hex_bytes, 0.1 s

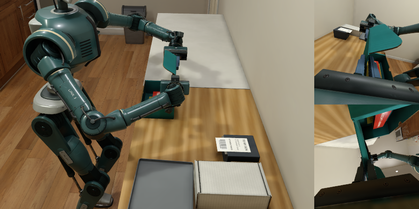R 76 645 1181, 5 26 96, -100 -1 6, 7. L 83 644 1322, -6 27 -96, -100 -1 6, 12. Base. Camera 1673, 0 54 84, 100 0 0

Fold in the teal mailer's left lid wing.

800800800800800800F288047FE809800800800F1C800800800
